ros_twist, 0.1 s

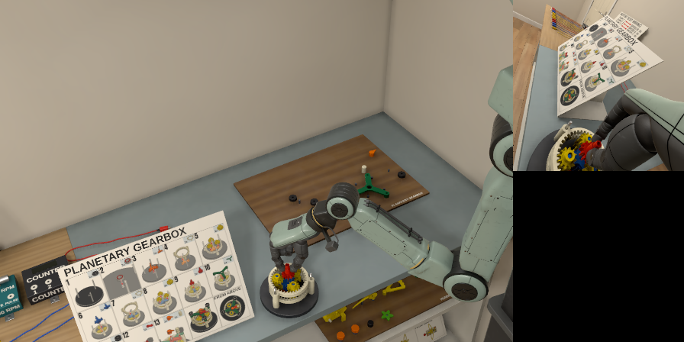R 341 403 113, 1 7 -100, 47 88 6, 2, tips 19 40 149, 21 68 151, 8 53 78, -13 50 69. Base. Camera -620 694 1271, 75 -18 -64, -30 -95 -8

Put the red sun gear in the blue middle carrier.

twist: {linear: {x: 0.002, y: -0.004, z: -0.046}, angular: {x: 0.00, y: 0.00, z: 0.00}}
gripper: {position: 0.000}
thumb: {thumb_x: 0.000, thumb_y: 0.000, thumb_z: 0.000}
index: {index_x: 0.000, index_y: 0.000, index_z: 0.000}
middle: {middle_x: 0.000, middle_y: 0.000, middle_z: 0.000}
ring: {ring_x: 0.000, ring_y: 0.000, ring_z: 0.000}
cmd_vel: {linear: {x: 0.000, y: 0.000}, angular: {z: 0.00}}
